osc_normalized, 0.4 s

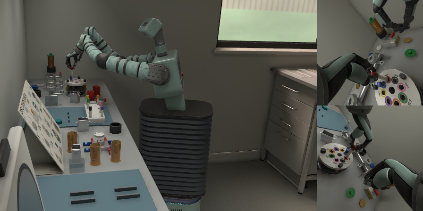R 676 -215 205, 0 0 -100, 77 64 0, 0, tips 12 34 104, 18 44 104, 4 43 103. L 677 -81 180, 0 0 -100, -99 12 0, 7, tips 13 -28 104, 20 -48 105, 5 -48 105. Base. Camera -25 2100 713, 5 -95 -32, -99 -8 6

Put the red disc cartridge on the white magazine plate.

[0.000, 0.000, 0.000, 0.000, 0.000, 0.000, 1.00, 0.000, 0.000, 0.000, 0.000, 0.000, 0.000, 0.000, 0.000, 0.000, 0.003, -0.005, -0.047, -0.003, 0.014, 0.014, 1.00, 0.000, 0.000, 0.000, -0.004, 0.005, -0.006, 0.000, 0.000, 0.000, 0.000, 0.000, 0.000]
